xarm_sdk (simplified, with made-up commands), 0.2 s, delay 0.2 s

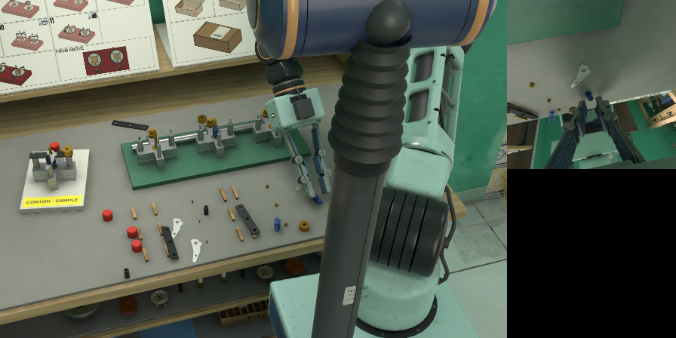R 377 -8 44, -70 -12 -71, 18 -98 -1, 22. Camera -565 379 979, 72 -20 -66, -24 -97 2
arm.set_servo_cartesian([377.3, -7.6, 44.1, -179.5, 45.1, 10.8])
arm.set_gripper_position(136)

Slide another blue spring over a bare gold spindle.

arm.set_servo_cartesian([377.6, -7.5, 26.7, -179.4, 45.0, 10.8])
